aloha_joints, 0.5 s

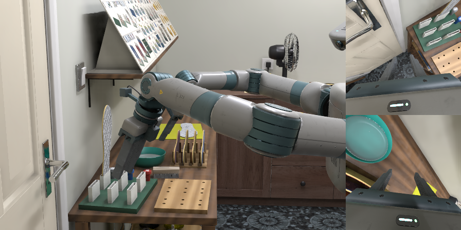R joints 96 59 -90 98 62 -84 5, 723 -482 908, 46 -31 -84, 43 -74 51, 81. L joints 109 46 -96 91 94 -75 23, 735 276 992, 39 -16 -91, -38 -92 0, 46. Torso joints 558. Base. Camera 496 1592 1446, 8 -97 -22, -100 -8 -1
[1.908, 0.811, -1.672, 1.586, 1.635, -1.311, 0.399, 0.36, 1.674, 1.025, -1.574, 1.703, 1.075, -1.471, 0.093, 0.63, 0.558, 0.000, 0.000, 0.000]

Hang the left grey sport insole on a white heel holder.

[1.903, 0.812, -1.674, 1.590, 1.631, -1.305, 0.401, 0.36, 1.603, 1.126, -1.515, 1.427, 1.089, -1.506, 0.560, 0.63, 0.562, 0.000, 0.000, 0.000]
